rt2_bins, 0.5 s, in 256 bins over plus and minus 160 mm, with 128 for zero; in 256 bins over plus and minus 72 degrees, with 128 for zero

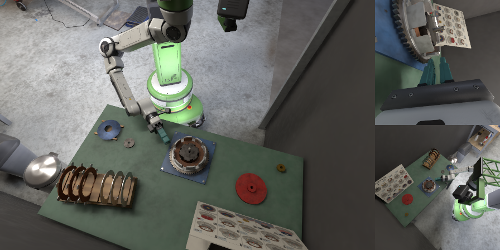R 686 -144 76, 94 31 -14, 15 1 99, 16. Base. Camera 1136 -158 970, -49 13 -86, 24 97 1

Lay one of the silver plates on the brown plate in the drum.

0 154 86 156 163 154 95 212 128 128 128
